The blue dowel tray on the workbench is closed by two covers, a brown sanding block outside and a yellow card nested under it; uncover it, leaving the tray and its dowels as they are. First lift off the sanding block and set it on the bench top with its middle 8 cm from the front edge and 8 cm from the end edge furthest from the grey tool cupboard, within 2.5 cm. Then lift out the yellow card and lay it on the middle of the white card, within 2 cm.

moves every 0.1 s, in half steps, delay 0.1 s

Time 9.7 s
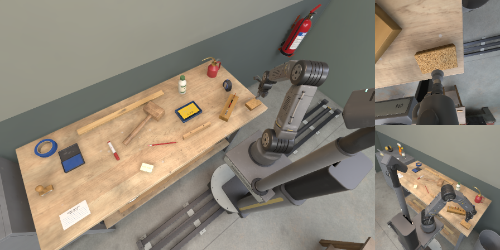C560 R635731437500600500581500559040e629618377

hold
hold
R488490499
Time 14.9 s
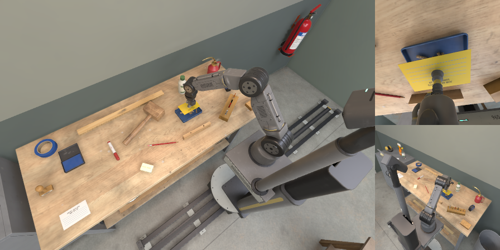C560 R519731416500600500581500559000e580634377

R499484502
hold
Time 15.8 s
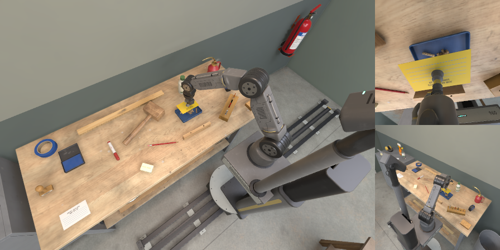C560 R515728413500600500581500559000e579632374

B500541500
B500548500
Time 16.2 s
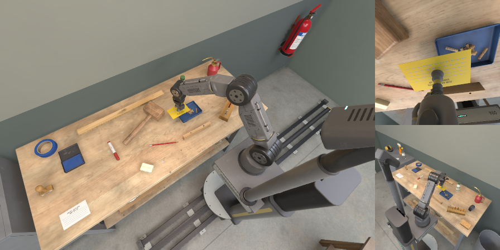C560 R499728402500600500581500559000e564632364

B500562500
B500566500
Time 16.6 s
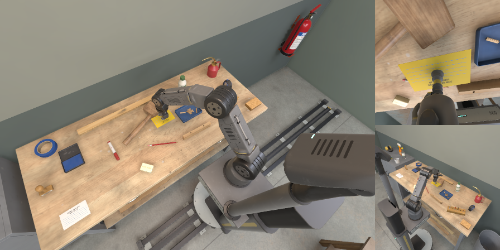C560 R476728385500600500581500559000e542632348

B500567500
B500566500
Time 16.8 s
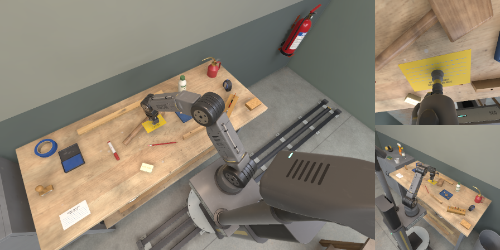C560 R463728377500600500581500559000e529632339

B500564500
B500560500
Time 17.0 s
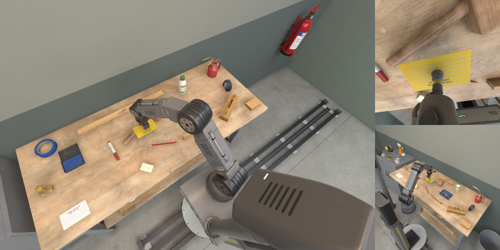C560 R451728368500600500581500559000e517632331

B500555500
B500550500
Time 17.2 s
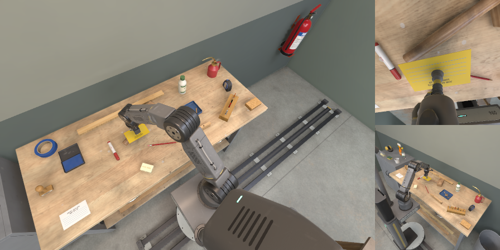C560 R440728360500600500581500559000e506632323

B500544500
B500537500
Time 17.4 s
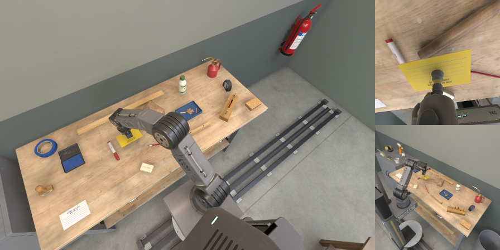C560 R432728354500600500581500559000e496632316

B500529500
B500520500
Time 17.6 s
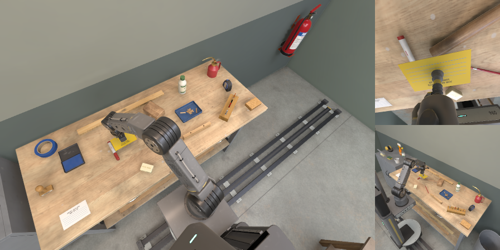C560 R425728350500600500581500559000e489632311

B500511500
hold
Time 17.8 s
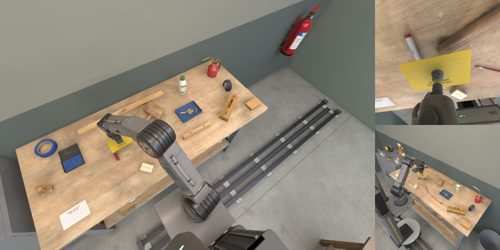C560 R422728347500600500581500559000e485632308

hold
hold
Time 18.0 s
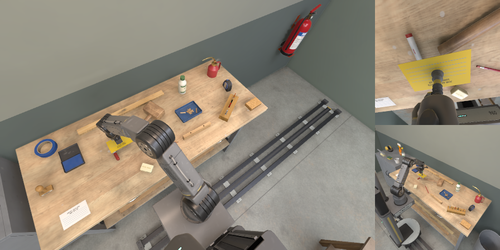C560 R422728347500600500581500559000e485632308

hold
hold
hold
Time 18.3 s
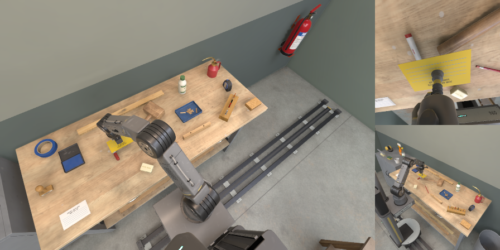C560 R422728347500600500581500559000e485632308

R492502484
R484502465
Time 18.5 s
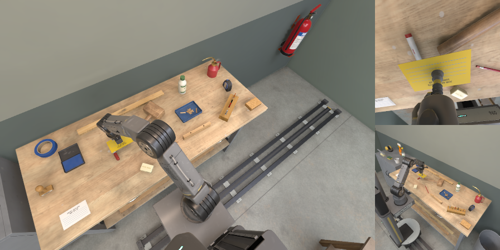C560 R422728347500600500581500558000e485632308

R471504443
R461506422
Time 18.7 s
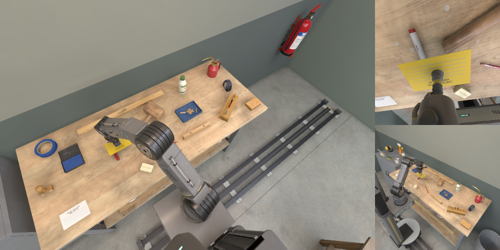C560 R420728342500600500581500558000e484632306

R457508412
R456508406
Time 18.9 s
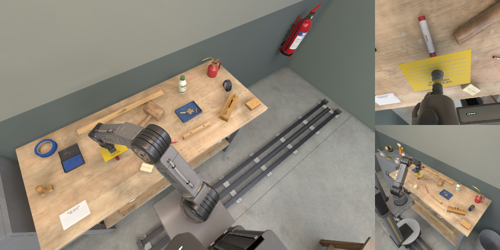C560 R415729333500600500581500559000e482631303

R455508405
R455508405
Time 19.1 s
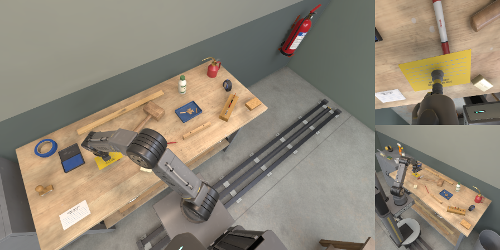C560 R410730322500600500581500559000e479631299

R455508408
R453508406
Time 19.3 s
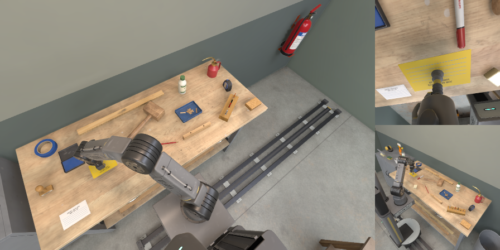C560 R405731312500600500581500559000e476632295

R455508405
R455508405
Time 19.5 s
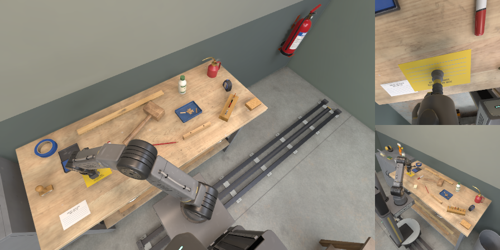C560 R400732301500600500581499559000e472634291

R456506406
R453508406
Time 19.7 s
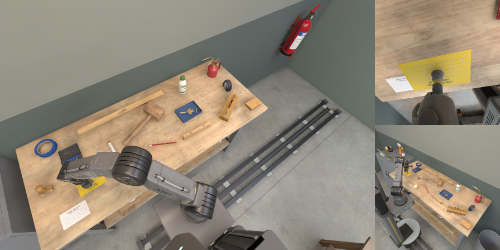C560 R395733290500600500581500558000e469635286

R453508406
R455510408499500502500
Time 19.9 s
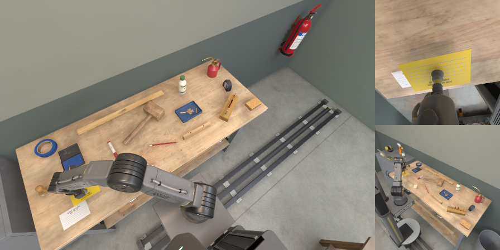C560 R390733280500600500581499559000e465638282

R458520410
R461532420
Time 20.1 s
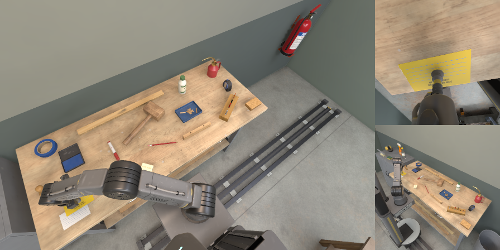C560 R385735270500600500581500558000e462642277

R471546443
R484554468
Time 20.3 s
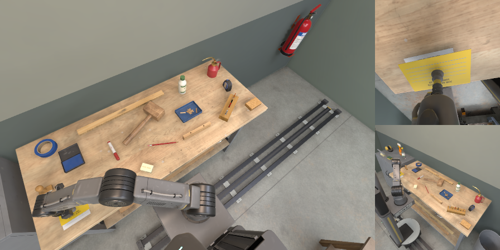C560 R381739261500600500581500558000e458647272

R493548487
R498536496
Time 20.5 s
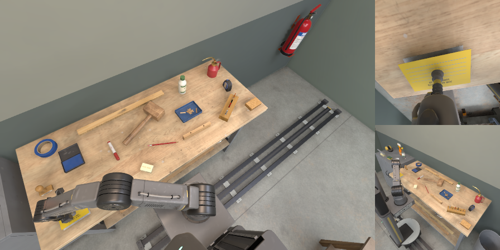C560 R380745258500600500581500558000e455651270

R500524500
R502516501
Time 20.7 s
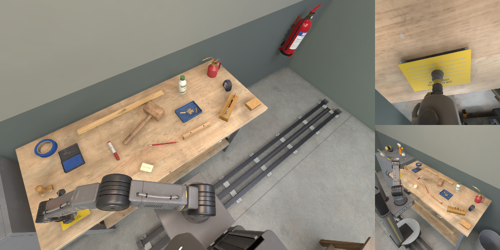C560 R379749258500600500581500558000e454654270

R500508500
hold
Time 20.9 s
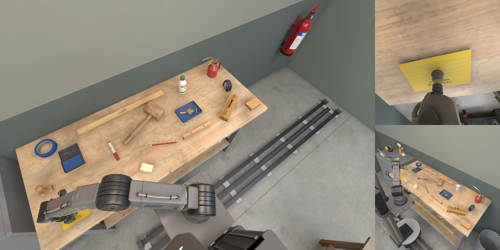C560 R379749258500600500581500558000e453655270

hold
R502504501500500500530
hold
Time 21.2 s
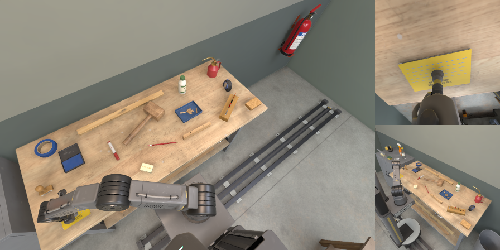C560 R379750258500600500581500558000e453655270

hold
hold
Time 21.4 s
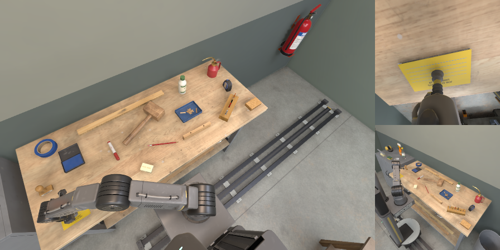C560 R379750258500600500581500558000e453655270

R500502500
hold
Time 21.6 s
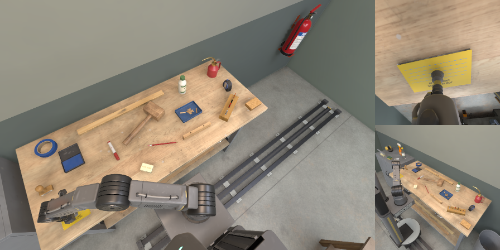C560 R379750258500600500581500558040e453655270

hold
R500498500
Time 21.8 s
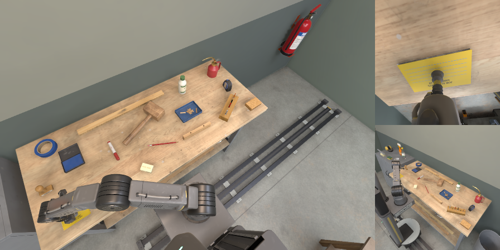C560 R379750258500600500581500558040e453655270

R500492500
R500482500
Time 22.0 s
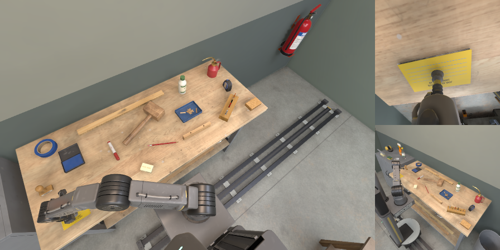C560 R380749258500600500581500558040e453655270

R500464500
R500444500
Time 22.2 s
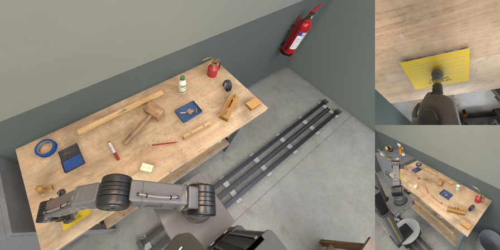C560 R380747258500600500581500558040e454654270

R500432500
R500430500
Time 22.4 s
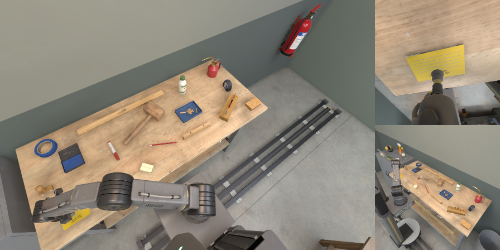C560 R380740258500600500581500558040e456650270

R500440500
R499456502
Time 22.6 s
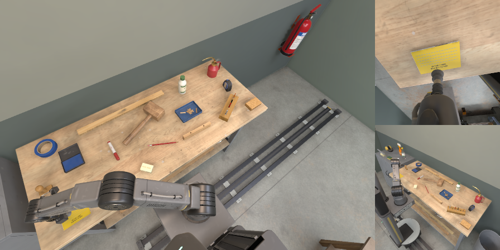C560 R380732258499600500581501558040e458647270

R499474502
hold
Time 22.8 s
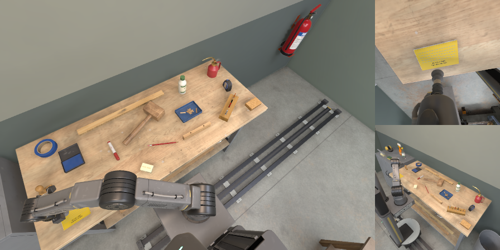C560 R379728258499600500581501558040e459645270

hold
hold
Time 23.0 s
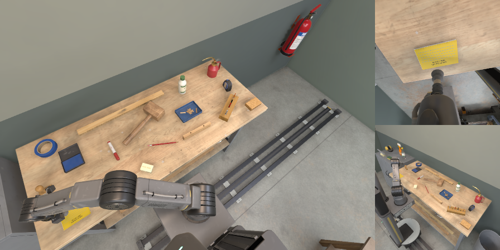C560 R379728258500600500581500558040e459644270

hold
hold
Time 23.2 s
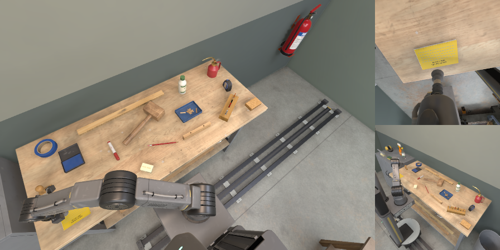C560 R379728258500600500581500558040e459644270

hold
hold
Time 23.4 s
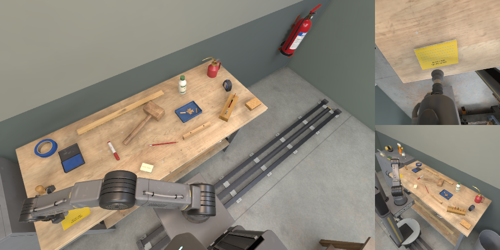C560 R379728258500600500581500558040e459644270

hold
hold
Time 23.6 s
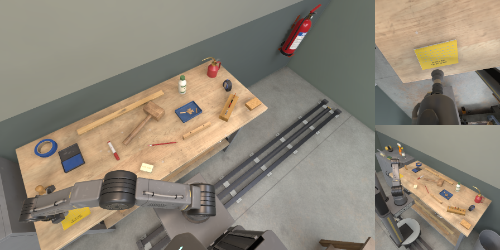C560 R379728258500600500581500558040e459644270

done
